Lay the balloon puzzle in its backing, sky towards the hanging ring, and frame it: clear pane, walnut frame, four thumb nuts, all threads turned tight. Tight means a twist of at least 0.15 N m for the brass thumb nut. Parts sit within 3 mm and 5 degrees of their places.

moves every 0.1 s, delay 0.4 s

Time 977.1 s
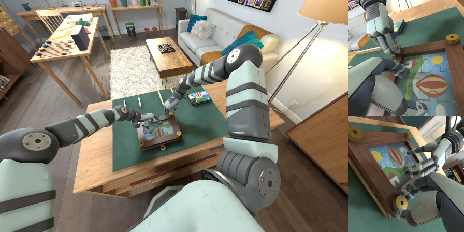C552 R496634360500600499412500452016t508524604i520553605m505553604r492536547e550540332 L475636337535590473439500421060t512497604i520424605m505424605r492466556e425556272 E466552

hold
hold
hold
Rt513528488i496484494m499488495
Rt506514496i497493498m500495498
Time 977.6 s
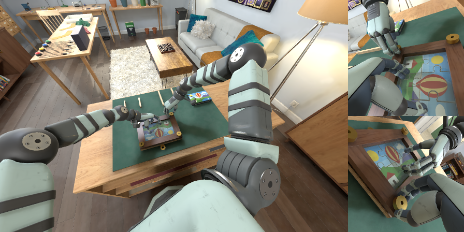C552 R496634360500600500409500459016t508525604i521553605m505553604r492536547e552539331 L475636337535590473439500421060t512497604i520424605m505424605r492466556e425556272 E466552

Rt499500500i499500500m501500500
Ri500501500m501501500
Rt501500500m500501500
Rt501500500i500501500m500501500
Rt501499500i500502500m500502500
Rt502495500i500506500m500506500r500499501
Rt504492500i499508500m500509501r500499504
Rt504491500i498508500m500510501r500498505
R500500499t503495500m500506500r500498505
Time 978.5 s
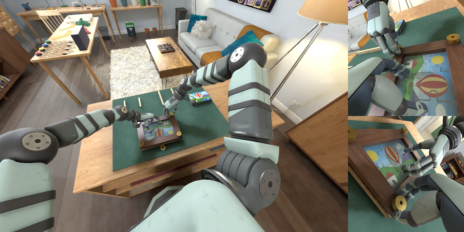C552 R496634360500600500409500459020t508521604i522555605m505554605r492536547e552539331 L475636337535590473439500421060t512497604i520424605m505424605r492466556e425556272 E466552

Rr500499504
Rt501500500r500500503
hold
Rt500501500
Rr500500501
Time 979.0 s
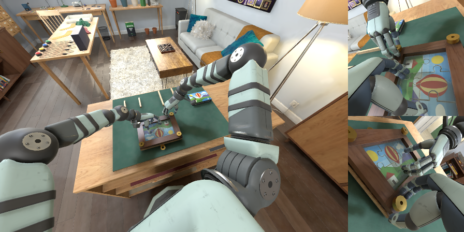C552 R496634360500600500409500459039t512513604i520564605m505565605r492533552e552539331 L475636337535590473439501421060t512497604i520424605m505424605r492466556e425556272 E466552

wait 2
R500488499 L500488498
R501476499500501500500 L499476498
R509471500501507502500 L498470498
R520472501501515504500 L495470496501499500500
R530478503502522506500 L484472489502497500500
R536484504503527507500 L471475482504494501500
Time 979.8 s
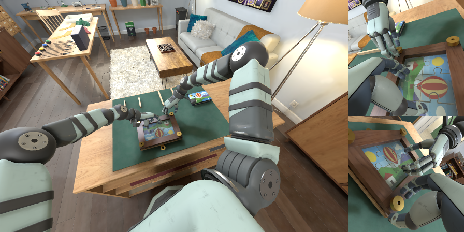C552 R496631360500600500409500460039t512514604i520565605m505565605r492534555e552538330 L475633337535590473439501421060t512497604i520424605m505424605r492466556e425554271 E466552

R538488504505529507500 L460481476507490503500
R537489503506529506500e541497470 L455485473508487504500e474470463
R536489503506528506500e517483472 L452487472508485505500e475474460
R536489504506528505500e489469478 L452488472508485506500
R537489504507529504500e476466484 L453489472507486506500
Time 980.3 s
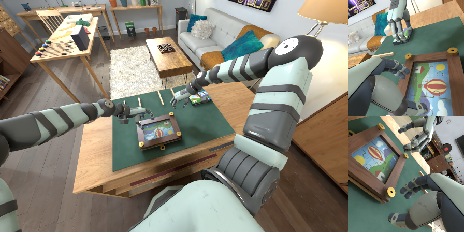C552 R509619363491599505401491495039t512514604i520565605m505565605r492534555e571531320 L465619332536591480445503417060t512497604i520424605m505424605r492466556e420541264 E466552

R537488504508530504500e477473487 L452488472507486506500
R537488504509529504500e480481490 L454488472507485507500
R537489504509529503500e478485494 L455488472507485507500
R537490504508529501500e472487500 L454488473506486508500
R533490504508527500500e469490505 L457489475505487507500
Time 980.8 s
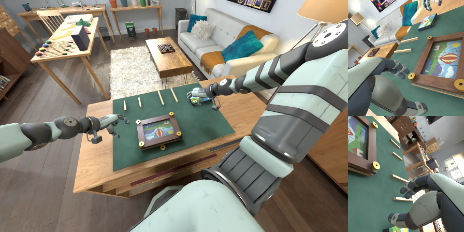C552 R530614366488597523413479545039t512514604i520565605m505565605r492534555e577521307 L440612318528596503469512406060t512497604i520424605m505424605r492466556e408526242 E466552

R519494502506516500500e479495505 L473494484503491504500
R506498500502505500500e492499503 L491498494
L500500499500500501500
hold
R501500499
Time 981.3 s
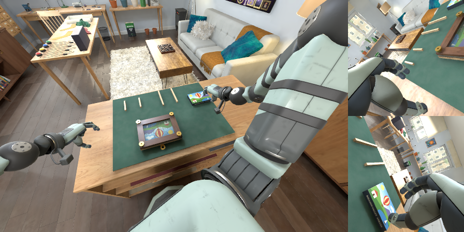C552 R549608370502591540447467578039t512514604i520565605m505565605r492534555e564512304 L415606306513597520492521403060t512497604i520424605m505424605r492466556e403519220 E466552

L500499499
L500499499
hold
hold
hold
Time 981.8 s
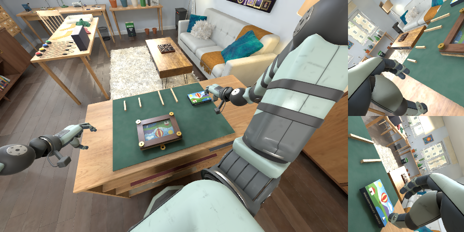C552 R549608370502591541448466578039t512514604i520565605m505565605r492534555e562512305 L414606305511597521493521403060t512497604i520424605m505424605r492466556e403519217 E466552

hold
hold
hold
hold
hold
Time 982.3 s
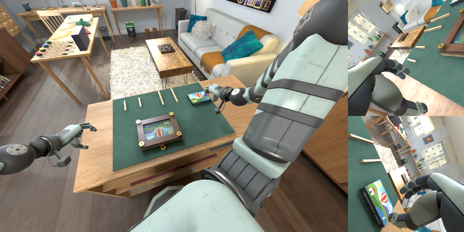C552 R549608370502591541448466578039t512514604i520565605m505565605r492534555e562512305 L414606305511597521493521403060t512497604i520424605m505424605r492466556e403519218 E466552

hold
hold
hold
hold
hold
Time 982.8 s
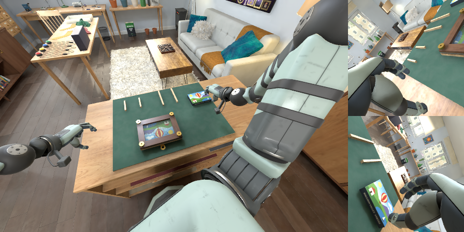C552 R549608370502591541448466578039t512514604i520565605m505565605r492534555e562512305 L414606305512597521493521403060t512497604i520424605m505424605r492466556e403519218 E466552

done
